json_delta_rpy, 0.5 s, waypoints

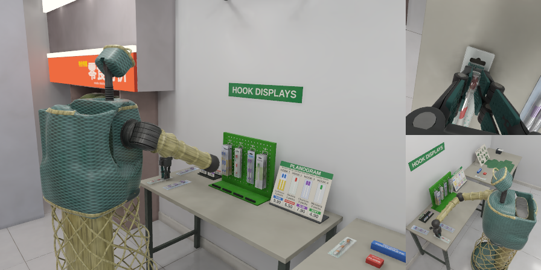R 669 120 26, 0 0 -100, -27 -96 0, 15. Base. Camera -1027 -1177 798, 85 49 -21, 50 -86 2

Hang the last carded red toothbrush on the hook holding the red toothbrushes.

{"arm": {"position": {"x": 18.4, "y": -74.1, "z": 85.2}, "rotation": {"roll": -5.3, "pitch": -16.3, "yaw": 0.4}, "grip": 0.11}}
